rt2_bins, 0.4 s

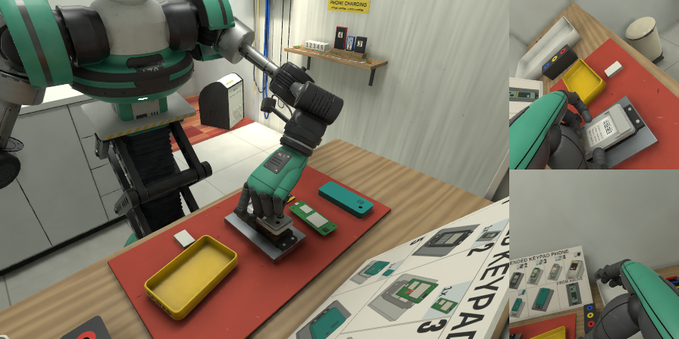R 406 -345 274, 51 66 -55, 86 -39 33, 96, tips 15 -12 123, 21 106 124, 4 106 125, -13 107 122, -28 104 102. L 550 18 48, 0 1 -100, -6 100 1, 24, tips 17 -20 107, 17 -73 108, 6 -45 63, -10 -43 56, -22 -42 51. Base. Camera 871 -253 425, -66 51 -55, 61 79 0

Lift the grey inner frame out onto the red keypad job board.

0 128 128 128 128 128 128 0 128 128 128 128 128 128 128 128 128 128 128 128 128 128 128 104 177 125 127 133 128 230 128 128 128 128 128 128 128 128 128 128 128 128 128 128 128 128 128 128
